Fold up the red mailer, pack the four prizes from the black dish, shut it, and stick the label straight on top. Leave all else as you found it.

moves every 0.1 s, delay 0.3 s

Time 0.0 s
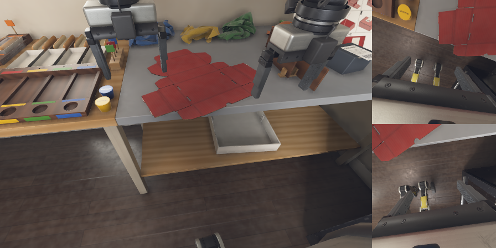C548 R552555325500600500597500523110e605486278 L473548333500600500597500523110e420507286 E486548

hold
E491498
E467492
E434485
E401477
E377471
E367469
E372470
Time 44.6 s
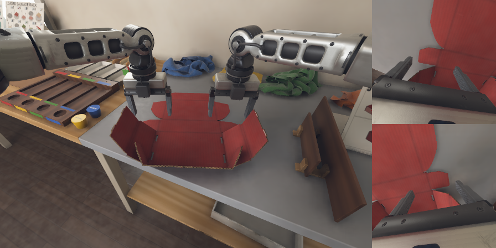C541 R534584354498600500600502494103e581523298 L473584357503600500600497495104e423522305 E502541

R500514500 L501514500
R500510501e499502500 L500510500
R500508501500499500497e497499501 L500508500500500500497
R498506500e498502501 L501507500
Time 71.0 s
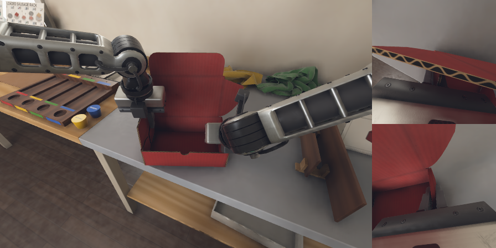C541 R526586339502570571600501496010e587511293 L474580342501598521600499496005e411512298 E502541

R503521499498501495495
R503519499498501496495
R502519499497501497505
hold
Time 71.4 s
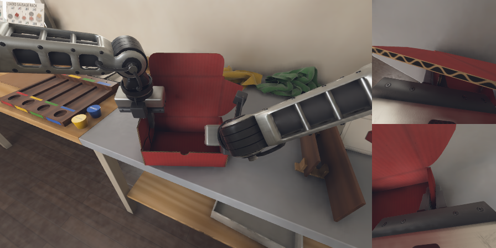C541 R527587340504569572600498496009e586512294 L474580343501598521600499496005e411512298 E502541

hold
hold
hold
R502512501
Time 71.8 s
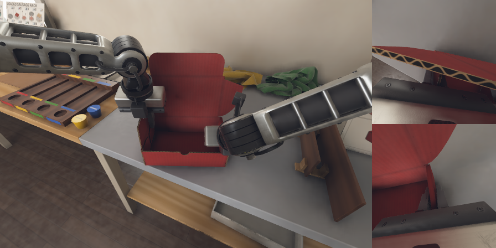C541 R527589339505572569600497496014e586512294 L474580342501598521600499496005e411512298 E502541

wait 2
R501507500503501501500
R499502500503501504500 L500503499500500501540
R499502500 L497499500
L493492500500500500534
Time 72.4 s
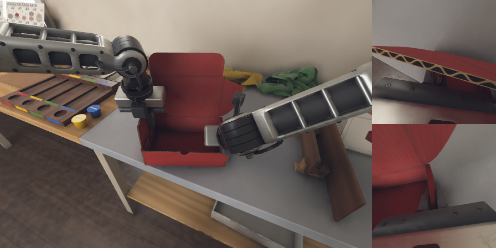C541 R527589339505573569600497496014e586512294 L474580342501598521600499496005e411512298 E502541

L486476498
L478463494500501498491
L471461492500502493500
L466467494500503488484
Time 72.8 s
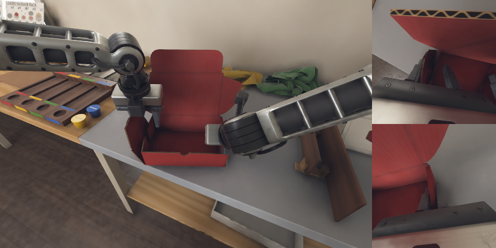C541 R527588339503572569600501496014e587512293 L471576342501598521600499496048e408510295 E502541

L464480496499504483500
L464494497499504480488
L467514498499504479500
L473528500499504480500
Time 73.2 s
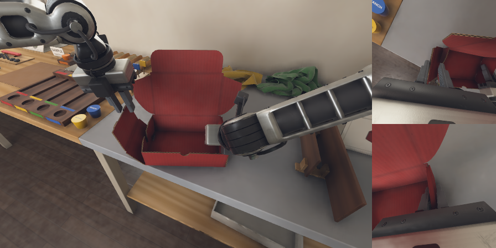C541 R527588339503572570600501496014e587512293 L457562339518596520598483492024e391511283 E502541

L484523501499503487500
hold
hold
hold
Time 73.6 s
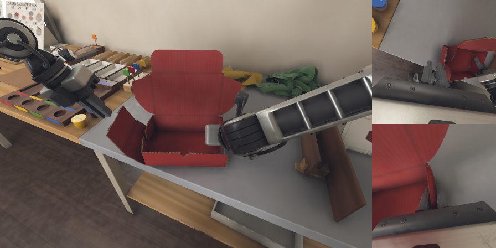C541 R527588339503572570600500496014e587512293 L446570339545588517589457487012e380523270 E502541

L500501500
hold
hold
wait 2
L501501500
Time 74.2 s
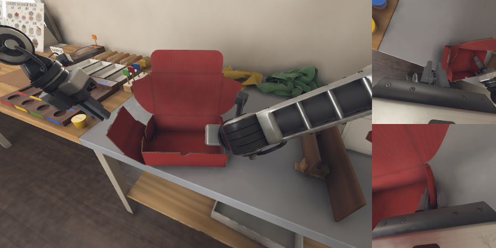C541 R527588339503572570600500496014e587512293 L446570339545588517589457487012e380523270 E502541

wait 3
R500504501501499500495
R500505503
hold
R501505503502500499500
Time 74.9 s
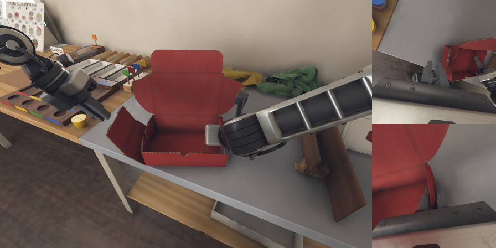C541 R527588339503572570600500496012e587512293 L446570338545588517589457487012e380523271 E502541

R502507503502500497500
R503510503501500496500
R503513503501500496500
R504515503501501496500
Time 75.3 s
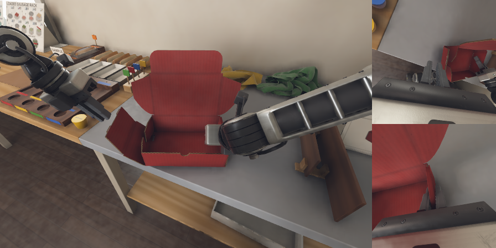C541 R526588339502571570600500496009e587512294 L446570339545588517589457487012e380523271 E502541

R504516503
hold
hold
hold
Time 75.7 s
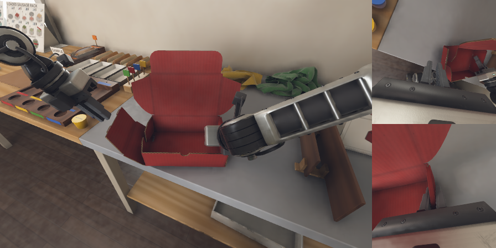C541 R527589339504571570600497497010e586513294 L446570339545588517589457487012e380523271 E502541

hold
hold
hold
hold
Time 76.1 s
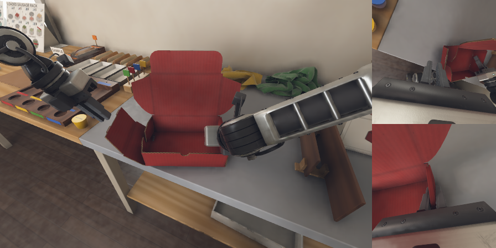C541 R527589339504571570600497497010e586513294 L446570339545588517589457487012e380523271 E502541

R504515503501501497504
hold
R503514503
hold
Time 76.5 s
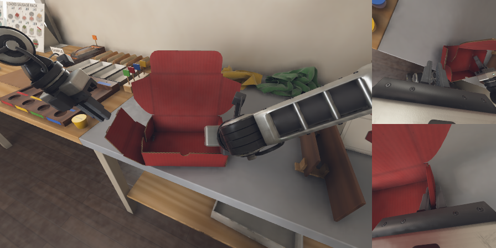C541 R527589339504571570600497497010e586513294 L446570339545588517589457487012e380523271 E502541

hold
hold
hold
hold
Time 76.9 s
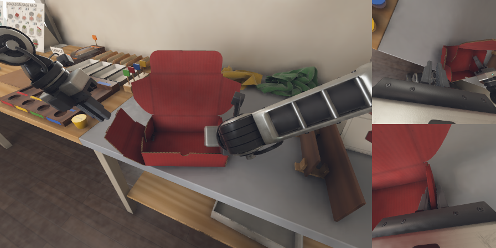C541 R527589339505572569600496497014e585512295 L446570339545588517589457487012e380523271 E502541

hold
hold
hold
hold
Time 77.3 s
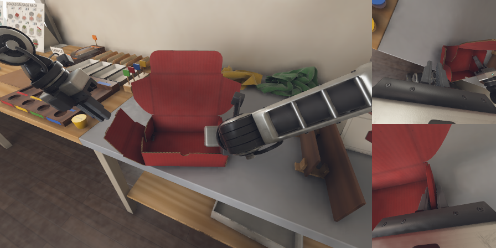C541 R527589339505572569600496497014e585512295 L446570339545588517589457487012e380523271 E502541

R503512504
hold
R503512504503501499486 L501504502
R502511504503500500500 L505516502500499498500e501502502
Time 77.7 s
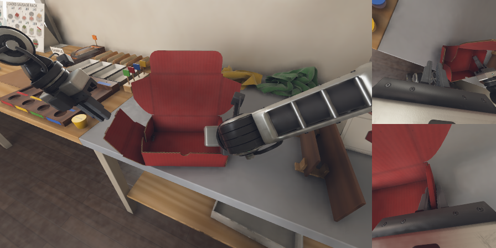C541 R527589339505572569600496497014e585512295 L446570339545588517589457487012e380523271 E502541

R501510503502499500500 L510529502500499497500e502505504
R500508503503499500500 L514533503e504506508
R500507503503499500500 L516531503499499499500
R500505503503499501500 L518528503
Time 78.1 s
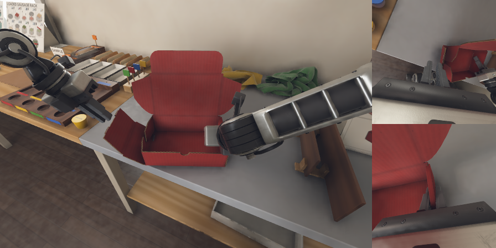C541 R527589339504572569600498497009e586513294 L447574339546587517589456488012e380524272 E502541

R499503503 L517525503
L515514502
L511502501501500499508
R500503503 L510494501501501496500
